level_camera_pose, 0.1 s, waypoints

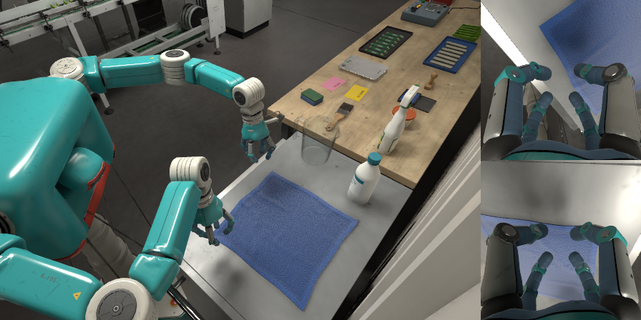R -86 695 384, 19 97 -16, -7 17 98, 39, tips 0 -29 121, 24 0 121, 0 24 121, -24 0 121. L 36 683 650, 14 97 -20, 90 -21 -39, 40, tips 0 29 122, 24 0 121, 0 -24 121, -24 0 121. Camera 1773, -2 73 68, 100 3 0
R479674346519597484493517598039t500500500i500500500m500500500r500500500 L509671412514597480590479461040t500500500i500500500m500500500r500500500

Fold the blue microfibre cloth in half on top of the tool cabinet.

R479676351515598487493514599050t500497502i508500502m500508502r492500502 L513674413518596479594477475050t500503501i508500502m500492502r492500502
